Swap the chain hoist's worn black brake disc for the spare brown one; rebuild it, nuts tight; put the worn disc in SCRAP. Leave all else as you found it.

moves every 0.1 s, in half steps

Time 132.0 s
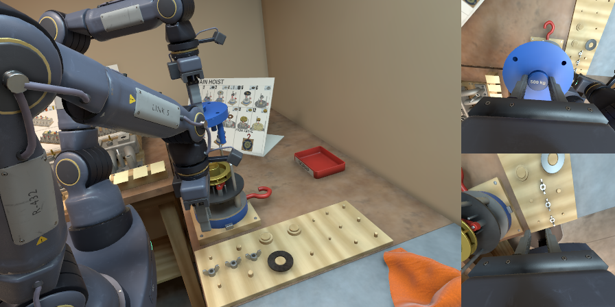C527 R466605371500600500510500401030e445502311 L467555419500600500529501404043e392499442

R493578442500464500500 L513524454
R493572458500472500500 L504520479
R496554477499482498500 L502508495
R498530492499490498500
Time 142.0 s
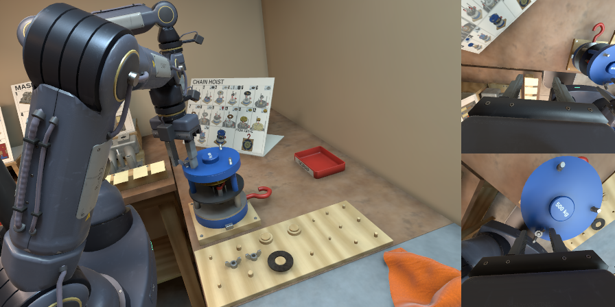C527 R453584407500600500591500458046e455507332 L448557474500600500529500404062e375500445

R451498482
R445498501
R460500527 L499498498
R487500551
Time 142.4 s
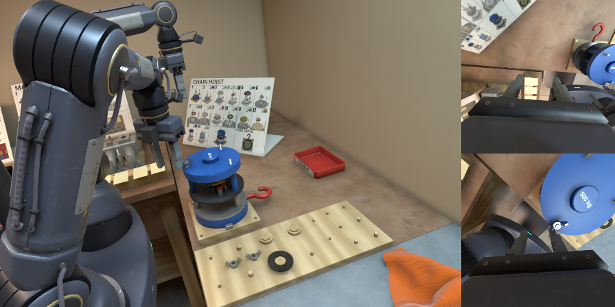C527 R444584410500600499591500459046e452506333 L448557474500600500529500404062e375500445

R514500554
R539500540
R549500505
R539498467
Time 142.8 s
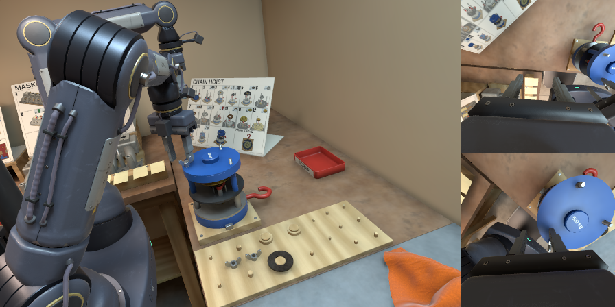C527 R451584415499600500591500459045e455509340 L448557475500600500529500404062e375500445

R513498447
R481498437
R457500456
R448500493
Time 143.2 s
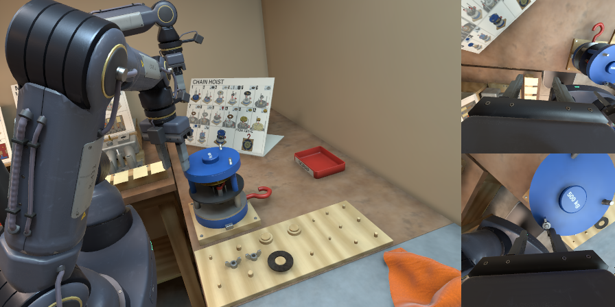C527 R447584406500600500591500459046e453505330 L448556474500600500529500404062e375500445

R460500527e503506533
R487498553
R517498555
R543498535
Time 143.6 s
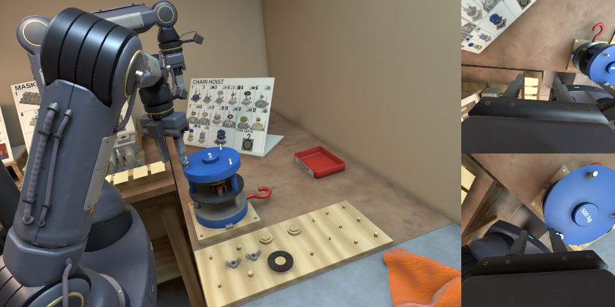C527 R446584416500600499591500459045e454508339 L448557474500600500529500404062e375500445

R546500500
R535500464
R512500443
R478500437
